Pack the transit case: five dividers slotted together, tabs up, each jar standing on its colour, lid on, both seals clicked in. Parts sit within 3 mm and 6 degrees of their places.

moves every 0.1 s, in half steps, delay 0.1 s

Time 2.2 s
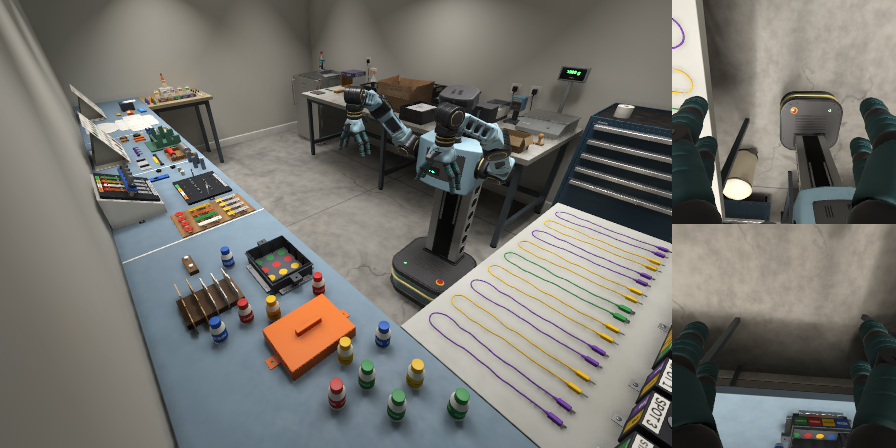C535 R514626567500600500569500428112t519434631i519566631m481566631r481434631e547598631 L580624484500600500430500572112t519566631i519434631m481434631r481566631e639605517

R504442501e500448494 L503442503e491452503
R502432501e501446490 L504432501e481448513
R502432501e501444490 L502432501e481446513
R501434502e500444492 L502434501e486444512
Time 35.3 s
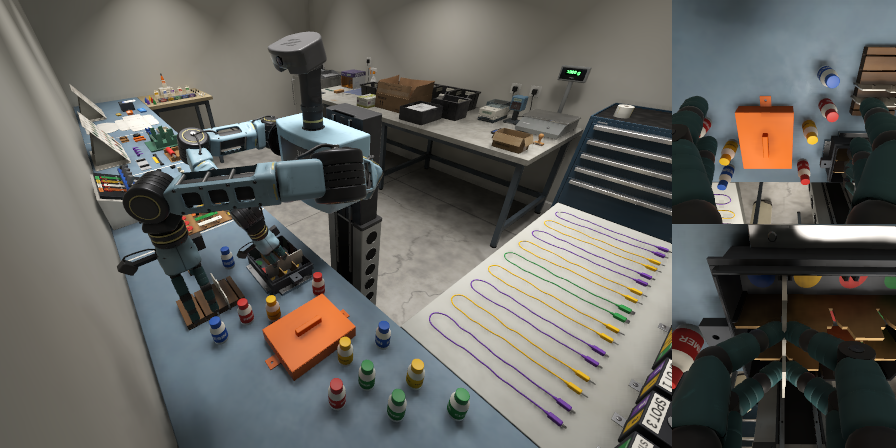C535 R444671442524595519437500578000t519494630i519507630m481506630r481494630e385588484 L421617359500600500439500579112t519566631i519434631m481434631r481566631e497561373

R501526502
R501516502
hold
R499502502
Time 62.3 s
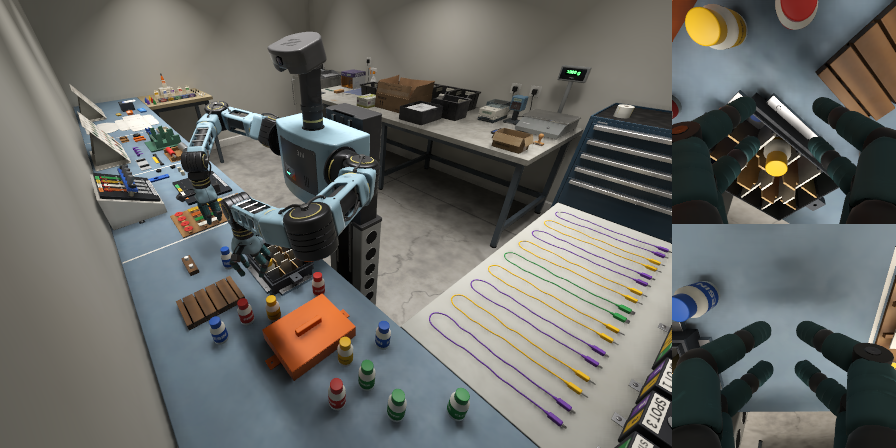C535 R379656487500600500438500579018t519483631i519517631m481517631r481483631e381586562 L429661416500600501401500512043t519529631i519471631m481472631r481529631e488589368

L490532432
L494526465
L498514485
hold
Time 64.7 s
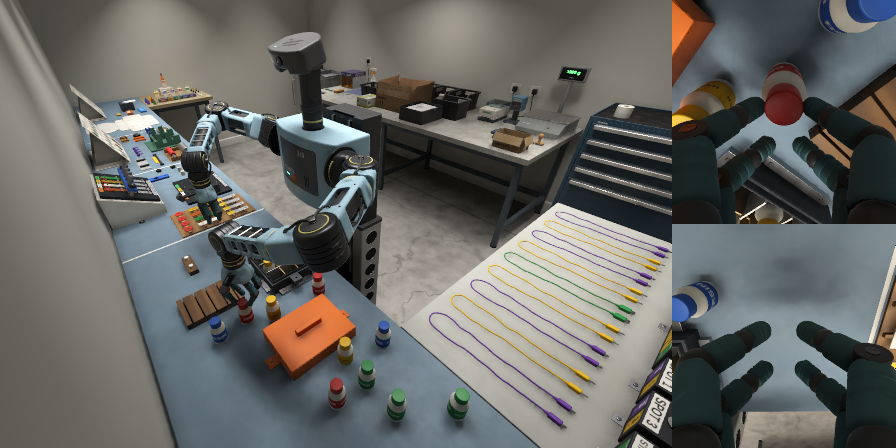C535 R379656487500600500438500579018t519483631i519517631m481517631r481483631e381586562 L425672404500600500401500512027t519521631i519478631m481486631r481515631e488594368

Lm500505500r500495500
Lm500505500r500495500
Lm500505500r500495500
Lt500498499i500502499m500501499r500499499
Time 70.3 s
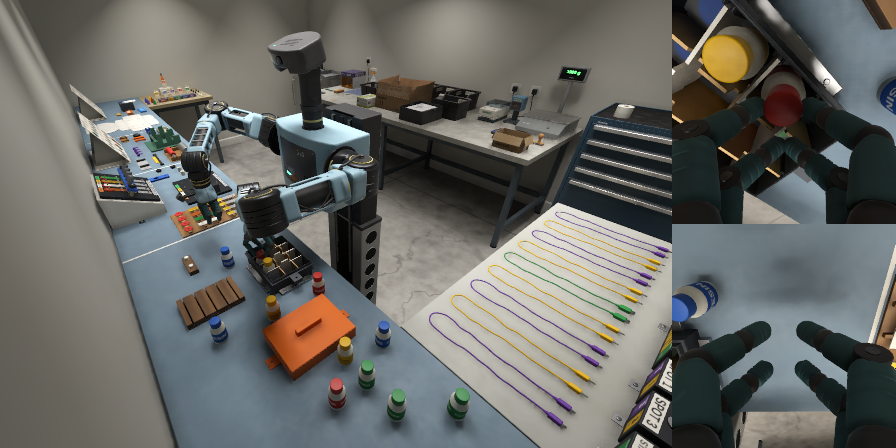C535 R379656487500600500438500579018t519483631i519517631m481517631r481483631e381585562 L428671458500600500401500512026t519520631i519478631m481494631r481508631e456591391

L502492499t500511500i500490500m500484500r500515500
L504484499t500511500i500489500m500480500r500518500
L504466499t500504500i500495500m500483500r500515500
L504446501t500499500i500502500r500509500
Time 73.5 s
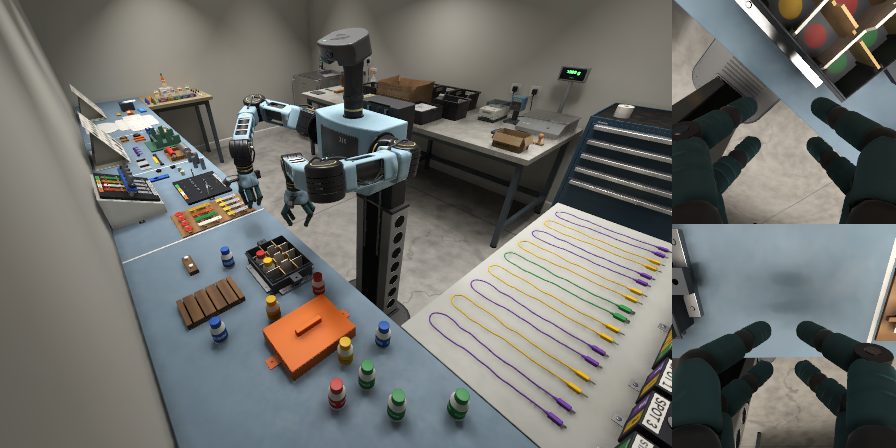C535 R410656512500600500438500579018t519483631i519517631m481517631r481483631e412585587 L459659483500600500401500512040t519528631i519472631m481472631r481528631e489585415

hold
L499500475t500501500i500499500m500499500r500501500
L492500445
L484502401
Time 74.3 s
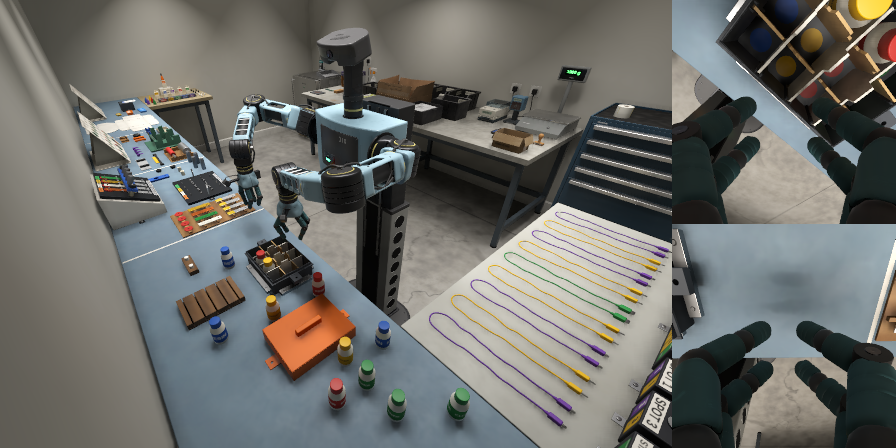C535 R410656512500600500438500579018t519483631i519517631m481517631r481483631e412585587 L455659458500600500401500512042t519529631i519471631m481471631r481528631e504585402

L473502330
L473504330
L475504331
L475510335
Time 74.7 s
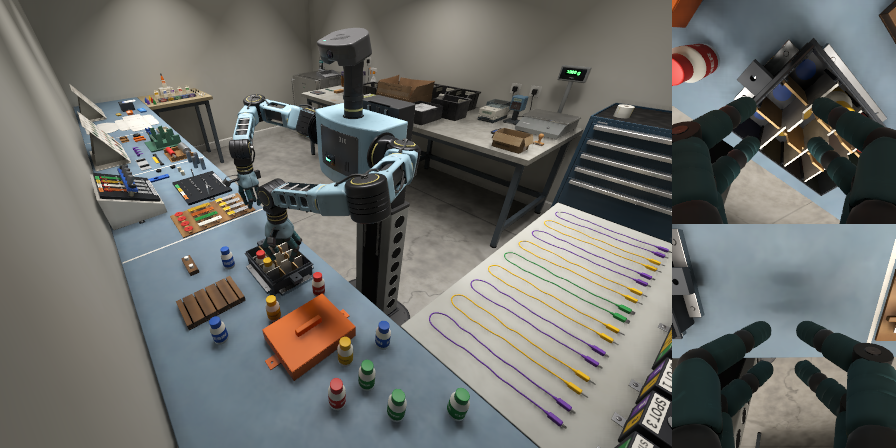C535 R410656512500600500438500579018t519483631i519517631m481517631r481483631e412585587 L451660434500600501401500512042t519529631i519471631m481471631r481528631e513586396

L478516349
L482526381
L487534419
L493528456
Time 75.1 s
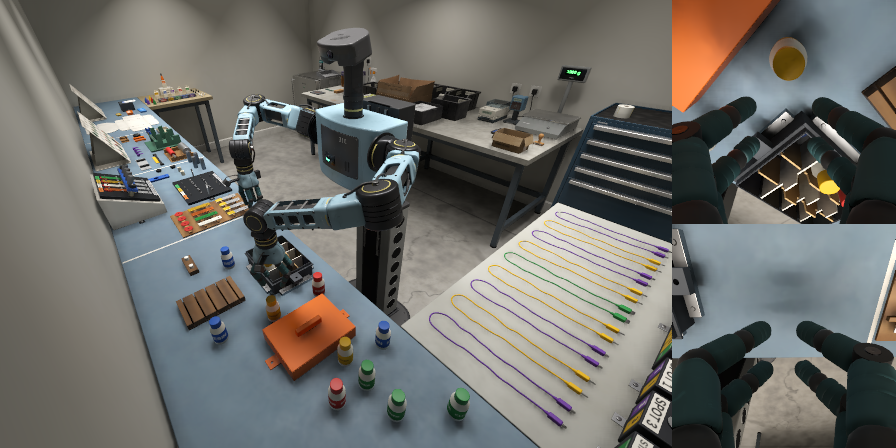C535 R411656512500600500438500579018t519483631i519517631m481517631r481483631e412585587 L447664409500600501401500512042t519529631i519471631m481471631r481528631e519589393

hold
hold
hold
hold
L500516500t500495500i500505500m500505500r500496500e491504503
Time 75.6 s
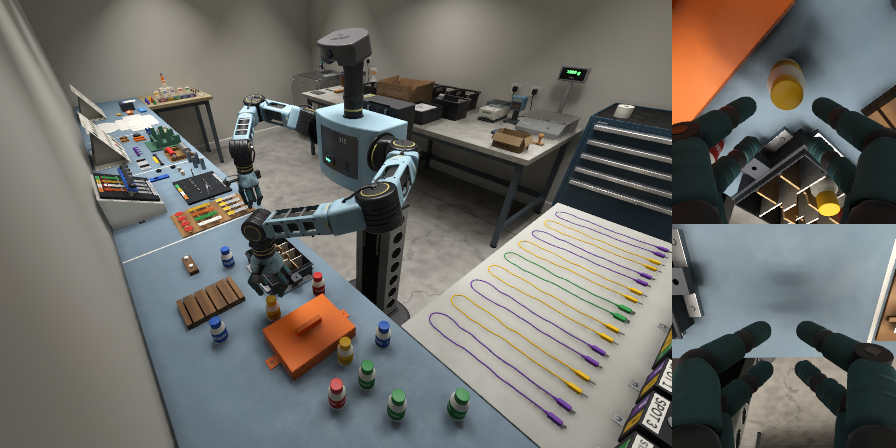C535 R411656512500600500438500579018t519483631i519517631m481517631r481483631e412585587 L446666407500600500401500512042t519529631i519471631m481471631r481528631e519591393

L498530499e488506505
L498536499502500501500t500495500i500505500m500505500r500496500
L500530500t500495500i500505500m500505500r500496500
L500520500t500495500i500505500m500505500r500496500
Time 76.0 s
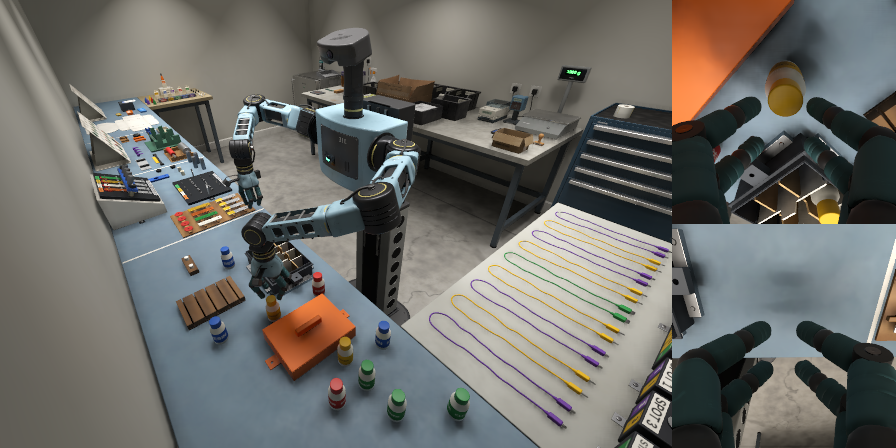C535 R411656512500600500438500579018t519483631i519517631m481517631r481483631e412585587 L446670407500600500401500512033t519524631i519475631m481476631r481525631e518591394

Lt500495500i500505500m500505500r500496500
Lt500498500i500502500m500505500r500496500
Lt500501500i500499500m500505500r500496500
Lm500504500r500496500
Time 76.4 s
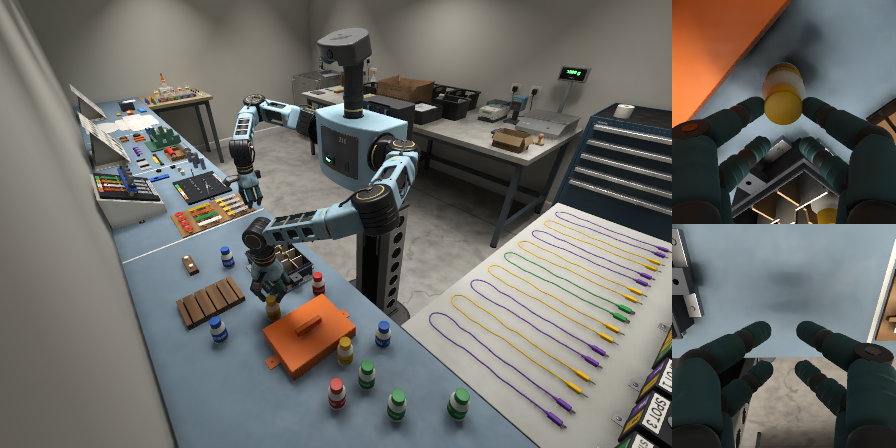C535 R411656512500600500438500579018t519483631i519517631m481517631r481483631e412585587 L445672407500600500401500512026t519520631i519478631m481481631r481520631e517592394

Lm500504500r500496500
L502500501i500501500m500504500r500496500
Lm500504500r500496500
Lm500504500r500496500
Lm500504500r500496500
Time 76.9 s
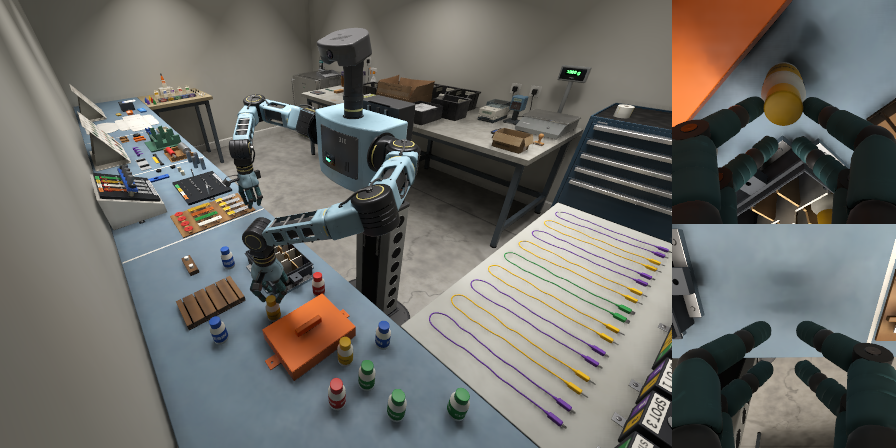C535 R411656512500600500438500579018t519483631i519517631m481517631r481483631e412585587 L446672407500600500401500512028t519521631i519478631m481489631r481513631e517592394

Lm500504500r500496500
Lm500505500r500496500
Lr500496500
Lm500504500r500496500
Lr500496500
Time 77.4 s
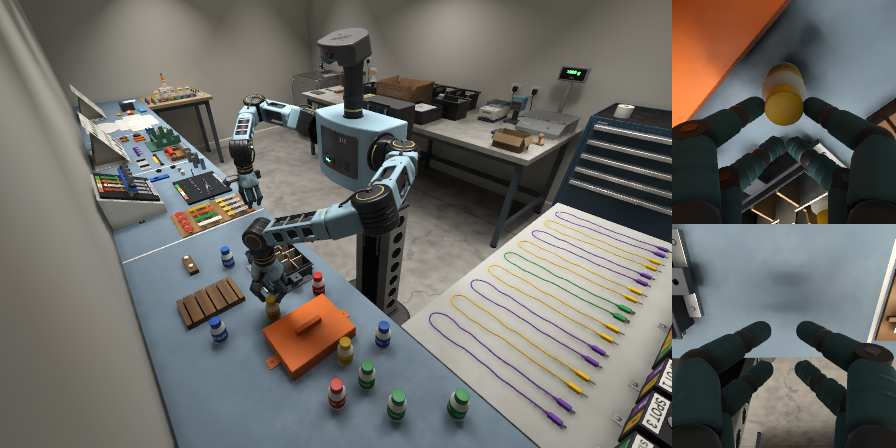C535 R410656512500600500438500579018t519483631i519517631m481517631r481483631e412585587 L445672407500600500401500512027t519522631i519478631m481494631r481509631e517592394

Li500501500m500501500r500497500
Lt500495499i500508498m500506497r500494497
Lt500491497i500514495m500513493r500489494
Lt500489496i500517494m500516491r500485492
hold
L504488501t500490497m500516492
L504472501i500517494
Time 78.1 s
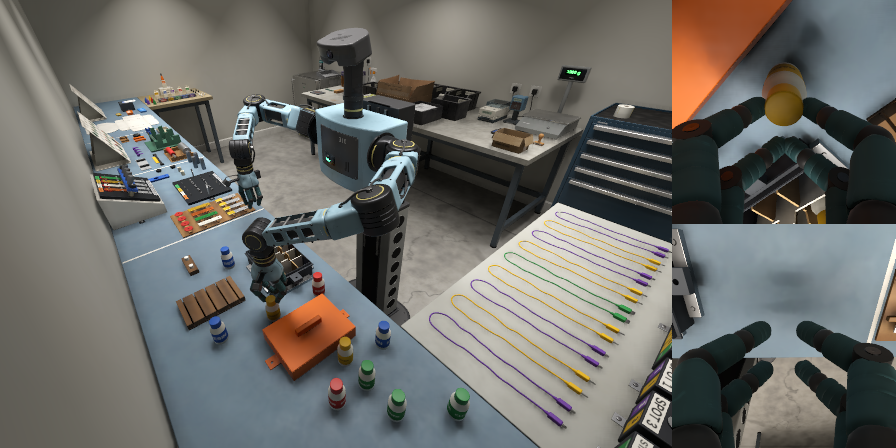C535 R410656512500600500438500579018t519483631i519517631m481517631r481483631e412585587 L445672407500600500401500512023t519519630i519480631m481495630r481506630e517592394

L502442501
L501412502
L501392511
L504388528
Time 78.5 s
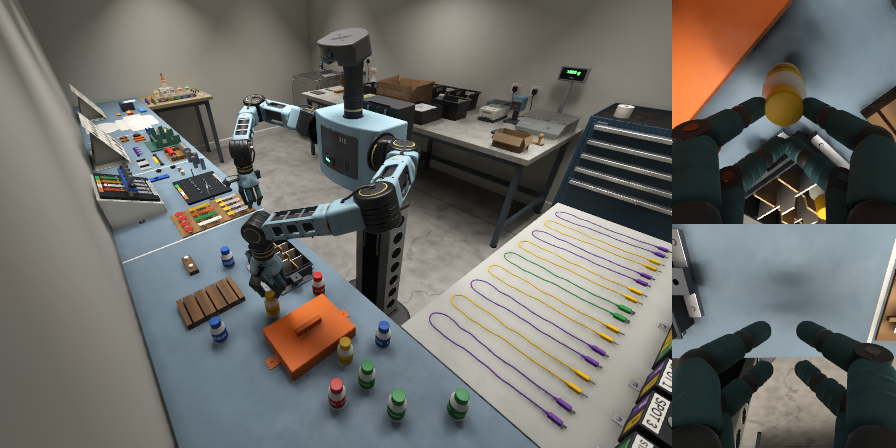C535 R410656512500600500438500579018t519483631i519517631m481517631r481483631e412585587 L445663407499600500401499512023t519519630i519480631m481496631r481507630e519588393

L503404557
L504430589
L501456618
L502478637
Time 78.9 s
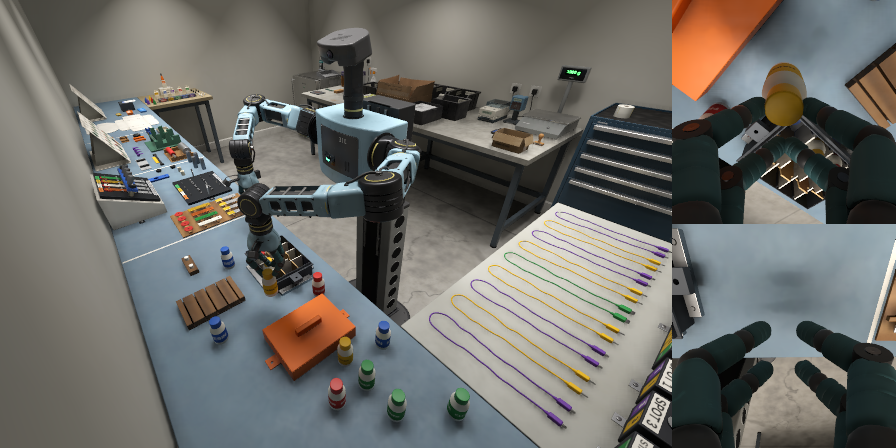C535 R411656512500600500438500579018t519483631i519517631m481517631r481483631e412585587 L446648416499600500401499512023t519519630i519480631m481496631r481507630e518582394

L502492649e440482532
L504498652500500500500
L504502644
L505504625
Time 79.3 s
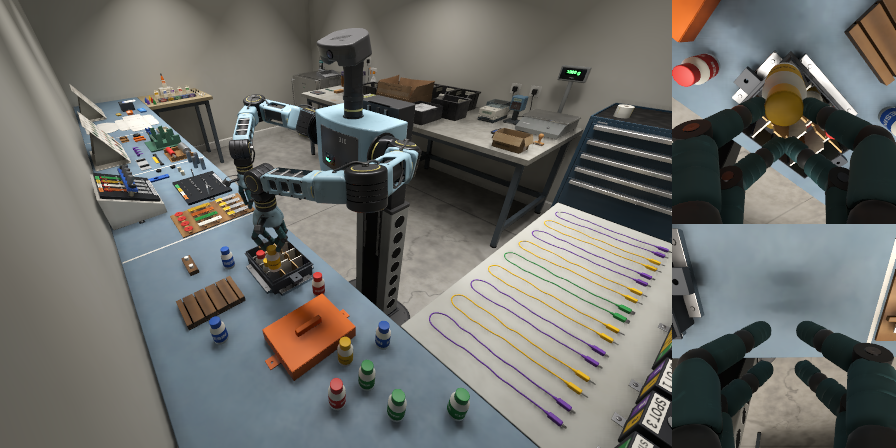C535 R410656512500600500438500579018t519483631i519517631m481517631r481483631e412585587 L445647437500600500401500512023t519519630i519480631m481496631r481507630e511580398

L504510595
L505520560
L503520532
hold
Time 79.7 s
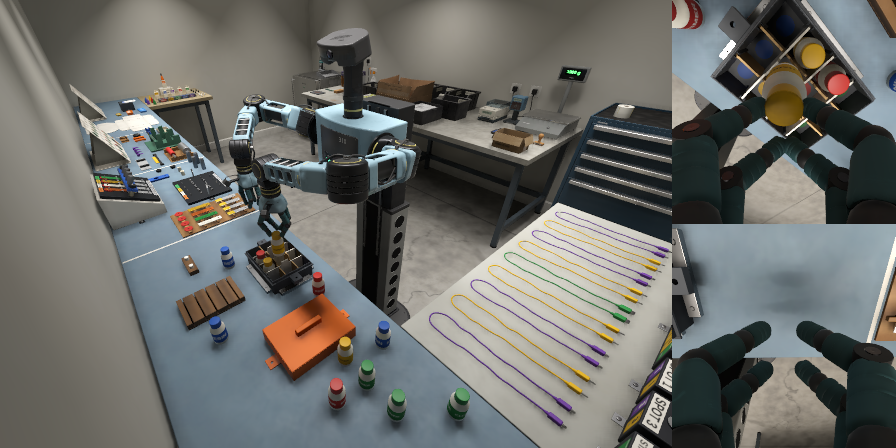C535 R410656512500600500438500579018t519483631i519517631m481517631r481483631e412586587 L446649455500600500401500512023t519519630i519480631m481496631r481507630e501580404

L503506503
hold
hold
hold
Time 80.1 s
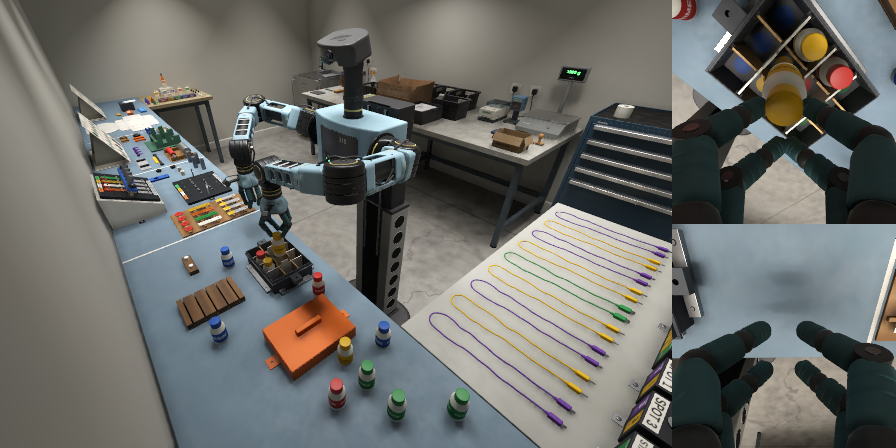C535 R410656512500600500438500579018t519483631i519517631m481517631r481483631e412586587 L446650456500600500401500512023t519519630i519480631m481496631r481507630e501580405

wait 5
L502508499
L503518497
L503536497
L505548497
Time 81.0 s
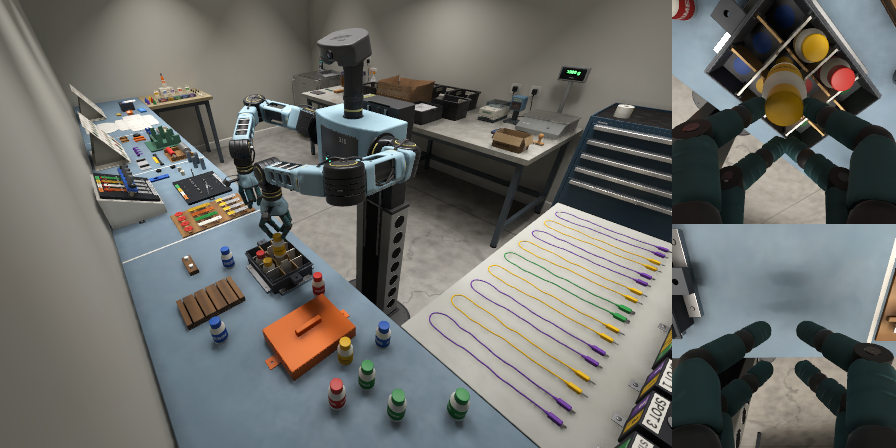C535 R410656512500600500438500579018t519483631i519517631m481517631r481483631e412586587 L446652456500600500401500512023t519519630i519480631m481496631r481507630e501581404

L504558499
L504562499
L502562501
L502560499
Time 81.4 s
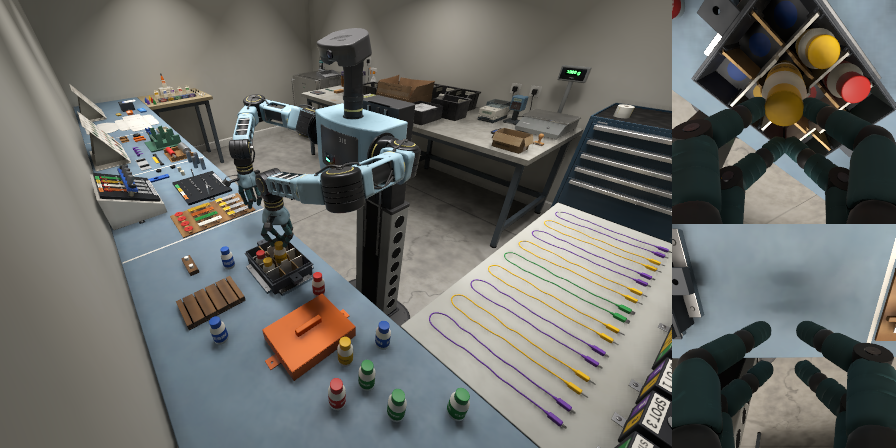C535 R410656512500600500438500579018t519483631i519517631m481517631r481483631e412586587 L446663455500600500401500512023t519519630i519480631m481496631r481507630e499586405

L502552501
L504542501
L502526501
L502516499
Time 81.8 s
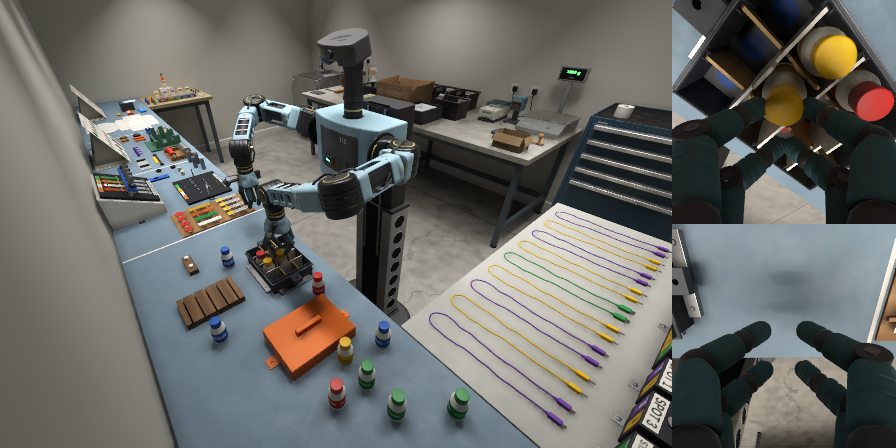C535 R410656512500600500438500579018t519483631i519517631m481517631r481483631e412586587 L446670455500600500401500513023t519519630i519480631m481496631r481507630e498590405

hold
hold
hold
hold
R498500479500504500500t500488500i500512500m500512500r500488500 Lt500495499i500509498m500508497r500492497
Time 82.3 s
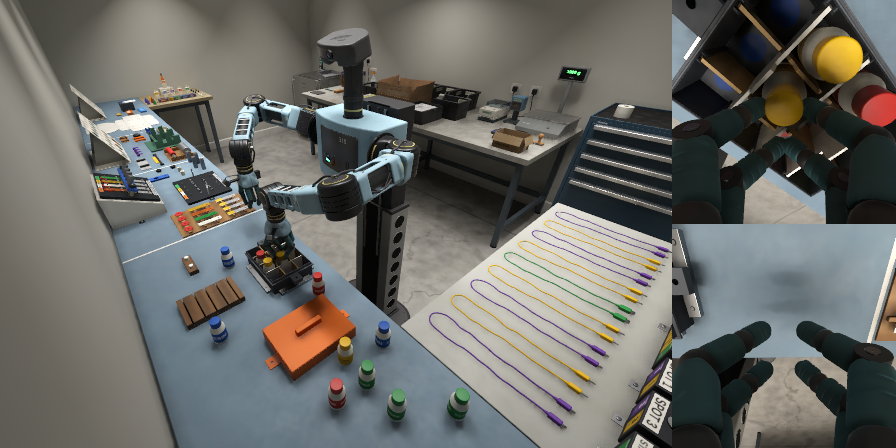C535 R410656512500600500438500579018t519483631i519517631m481517631r481483631e412586587 L446671455500600500401500512023t519519630i519480631m481496631r481507630e498591405

R492502451500510500500 Lt500501500i500501500m500501500r500501500
R484506416500524500500t500491500 L502496499t500502500i500498500m500498500r500502500
R478510389500540500500r500496500 L502496499t500504500i500496500m500496500r500504500
R475510371499558502500 L502492499t500510500i500489500m500484500r500515500
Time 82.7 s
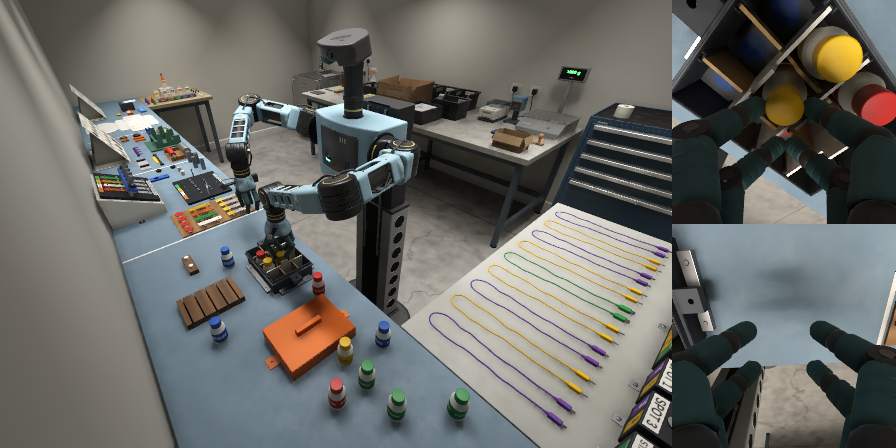C535 R408657502500600501447500585041t519471631i519529631m481528631r481472631e407582575 L446671455500600500401500512028t519522631i519478631m481493631r481509631e498591405

R475510363499570502500e469482356 L504484501t500512500i500489500m500478500r500519500
R475510358498576501500e480492354 L506466500t500506500i500495500r500516500
R475512358498576501500e492498355 L510450495500502500500t500499500
R475516363498568501500 L529446475500510500500i500501500
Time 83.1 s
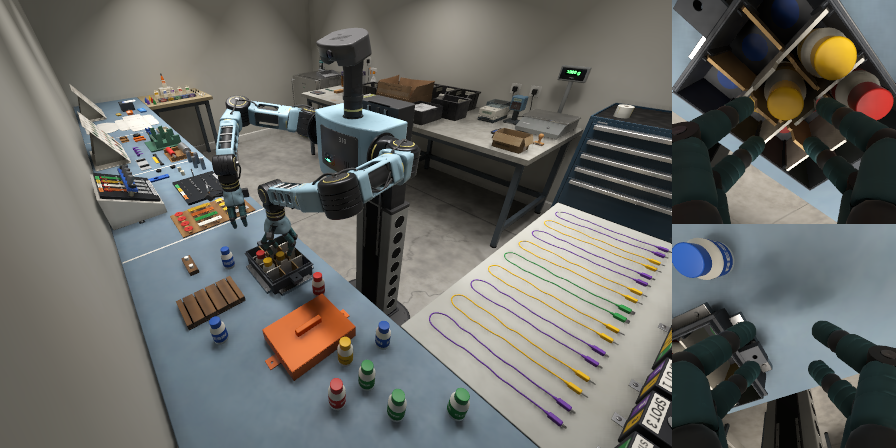C535 R403659480501600501484499599042t519471631i519529631m481529631r481472631e403580552 L446667455500600500401500512046t519531631i519470631m481473631r481527631e499588405

R476524373498558501500 L550452455500520500500i500501500r500502500
R483532400497540503500 L579470426501532498500e590474444
R490534432497524503500 L602484408501544498500
R496526465 L616494395501556498500
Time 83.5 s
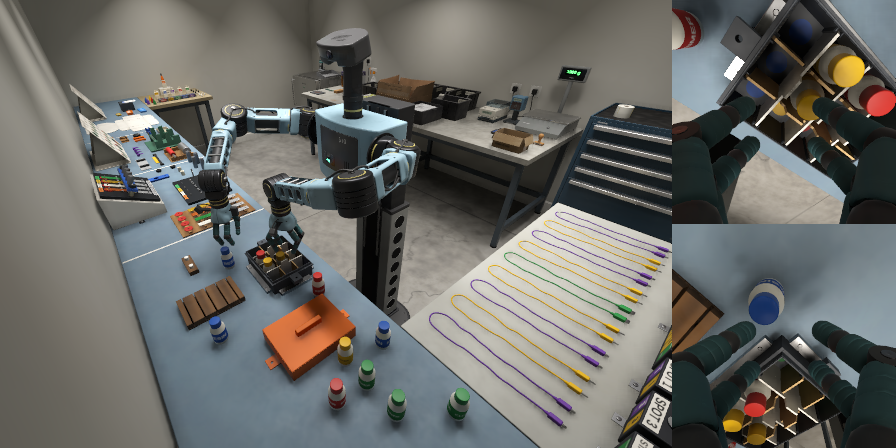C535 R400663463501600501509499600042t519471631i519529631m481529631r481472631e404583537 L454661447499600500403499524043t519529631i519470631m481471631r481529631e507585400

R500516485 L621498391500564500500
L621498391500570500500
L621500391499574498500
L621500393499576498500
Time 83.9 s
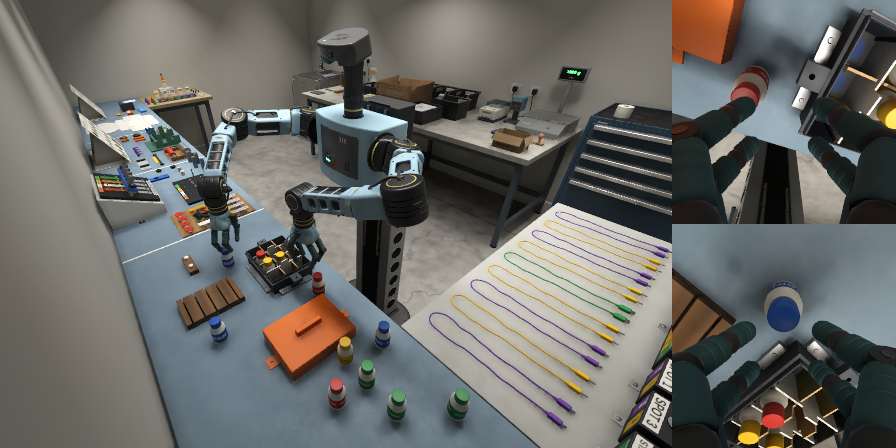C535 R400666460500600500512500599042t519471631i519529631m481529631r481472631e405585532 L472660430498600501417498555043t519529631i519470631m481471631r481529631e532584390

R499498502 L619500392499578498500
L619500392499578498500
L619500392499578498500
L620500390499576498500
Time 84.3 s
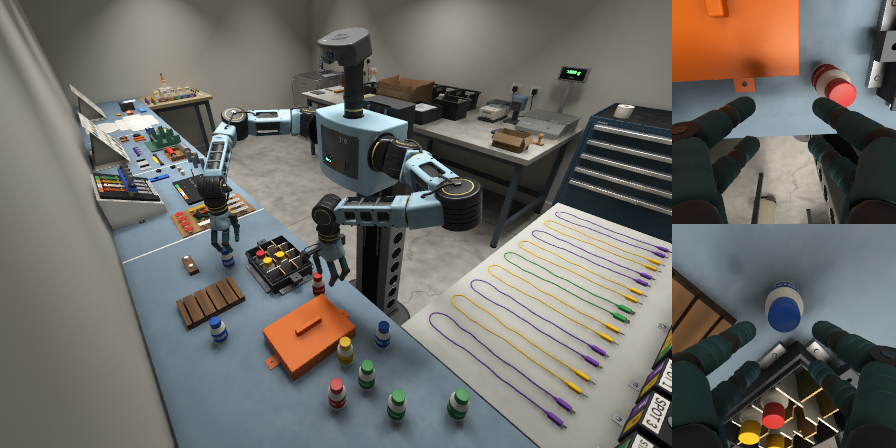C535 R400666460500600500512500599042t519471631i519529631m481529631r481472631e405585532 L494660410499600501452499588043t519529631i519470631m481471631r481529631e568590394

L620502390499574498500
L622502389498570499500e613546581
L622502389498564499500
L618508394498556499500
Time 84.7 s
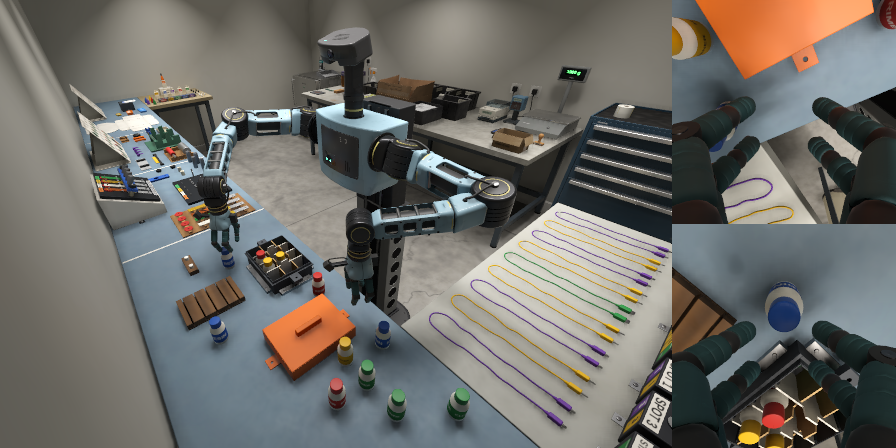C535 R400666460500600500512500599042t519471631i519529631m481529631r481472631e405585532 L510660394499600501485499599043t519529631i519470631m481471631r481529631e584595403

L609516404499546498500
L586526424499532498500
L560532447499520498500
L534526473
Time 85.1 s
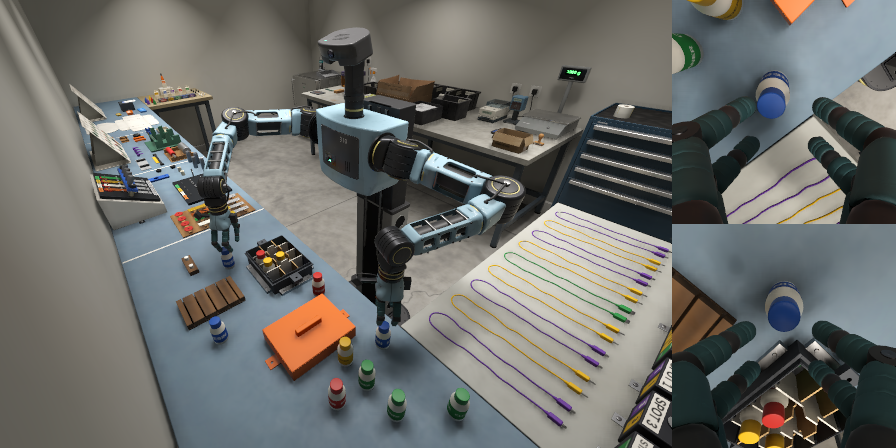C535 R400666460500600500512500599042t519471631i519529631m481529631r481472631e405585532 L526663379499600501509499600043t519529631i519470631m481471631r481529631e595600413

hold
hold
hold
hold
hold
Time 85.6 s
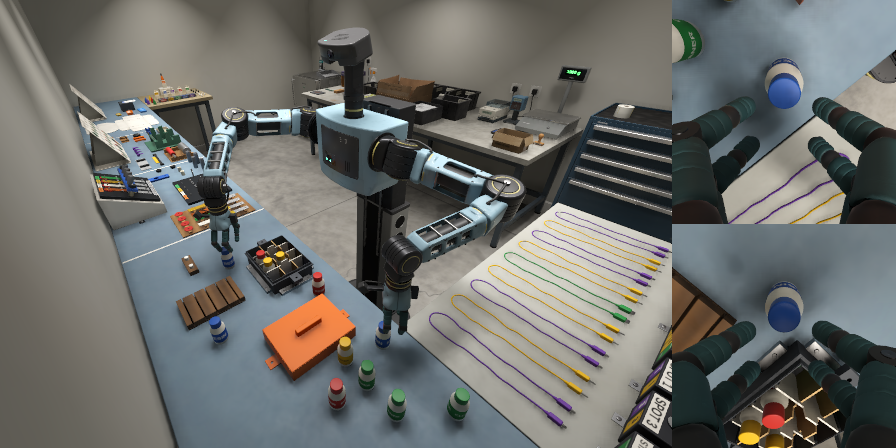C535 R400666460500600500512500599042t519471631i519529631m481529631r481472631e405585532 L529666377500600500512500599043t519529631i519470631m481471631r481529631e595600414

hold
L499498504
L498498506
hold
L499498504
hold
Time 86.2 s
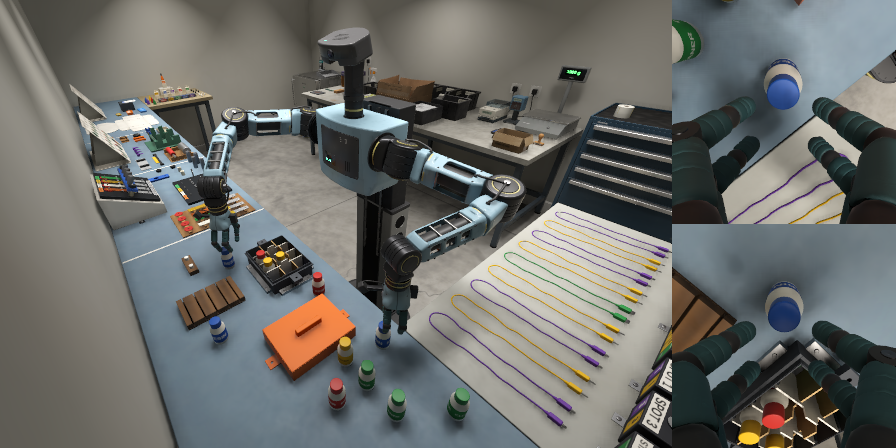C535 R400666460500600500512500599042t519471631i519529631m481529631r481472631e405585532 L529666377500600500512500599043t519529631i519470631m481471631r481529631e595599414

hold
R499516504500502500500t500504500i500495500m500495500r500504500 L499514502t500495500i500505500m500505500r500495500
R496532505 L498528501498500499500
R496538505t500504500m500495500r500504500 L498534501t500495500i500505500m500505500r500495500e489500488
R497530503t500504500i500495500m500495500r500504500 L498528501t500495500i500506500m500505500r500495500e490504491
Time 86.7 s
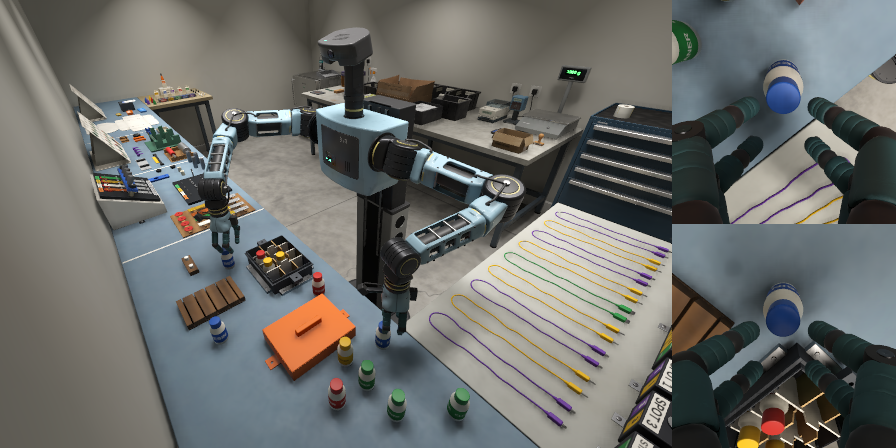C535 R399669460500600500512500599034t519475631i519525631m481524631r481475631e405587531 L529669377500600500512500599034t519524631i519475631m481476631r481524631e595599413

R499520504498500499500t500504500m500495500r500504500 L499520502t500495500i500506500m500505500r500495500
Rt500504500i500496500m500495500r500504500 Lt500495500i500506500m500505500r500495500
Rt500504500i500496500m500495500r500504500 Lt500500501i500506500m500505500r500495500
Rt500499500i500495500m500495500r500504500 Lt500501500i500500499m500505500r500495500
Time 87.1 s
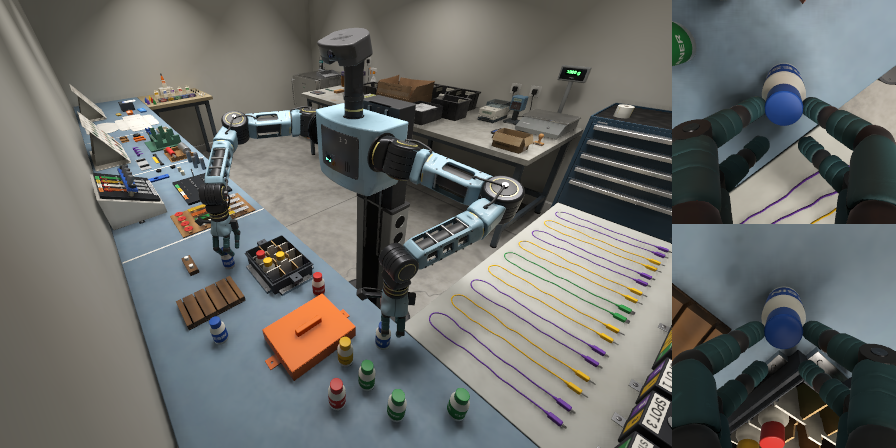C535 R399672460500600500512500599026t519479631i519521631m481519631r481479631e405588531 L529672377500600500512500599026t519521631i519479632m481481631r481519631e594600413

Ri500501500m500495500r500504500 Li500500499m500505500r500495500
R499502502i500501500m500495500r500504500 Lm500505500r500495500
Rm500495500r500504500 Lm500505500r500495500
Rm500495500r500504500 Lm500505500r500495500
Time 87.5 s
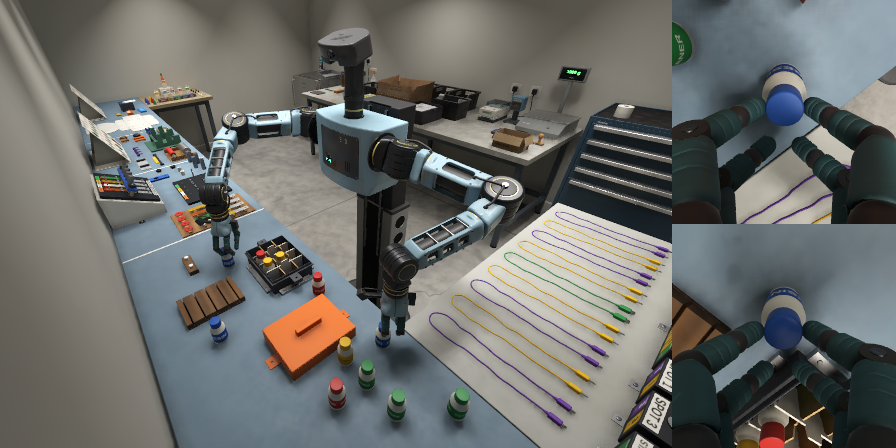C535 R399672460500600500512500599028t519477631i519522631m481513631r481484631e405588531 L529672377500600500512500599027t519522631i519479631m481487631r481513631e594600413

Rm500495500r500504500 Lm500505500r500495500
R501498502m500495500r500504500 Lm500505500r500495500
Rm500495500r500504500 Lm500505500r500495500
Rm500495500r500504500 Lt500499500m500501500r500499500
